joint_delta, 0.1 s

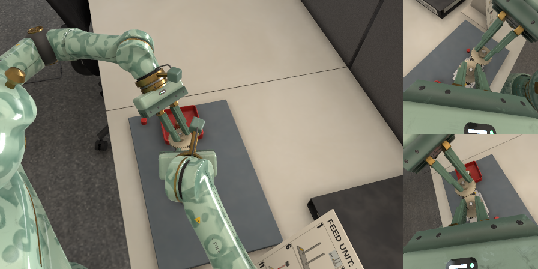R joints 81 30 -57 126 -147 92 -3, 511 4 167, 36 61 -70, 86 -51 0, 20. L joints 89 44 -61 113 -105 78 -42, 530 57 168, 8 -71 -70, -99 -11 -1, 19. Torso joints 151. Camera 264 -371 866, 35 46 -81, 82 -57 3

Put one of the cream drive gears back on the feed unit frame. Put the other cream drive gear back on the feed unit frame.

R500500500498503499496480 L500500500500500500500481
